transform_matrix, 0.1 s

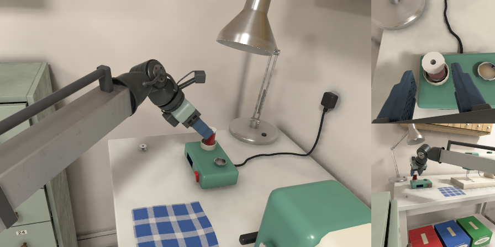R 1115 -64 969, 57 -42 -71, -59 -81 0, 48. Camera 506 -312 1336, 79 39 -48, 48 -88 8
matrix: 0.573 -0.593 0.566 1.115 -0.421 -0.805 -0.417 -0.064 0.703 0.001 -0.711 0.969; gripper: 0.048

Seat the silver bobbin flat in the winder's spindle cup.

matrix: 0.574 -0.593 0.565 1.090 -0.421 -0.805 -0.418 -0.025 0.703 0.002 -0.711 0.971
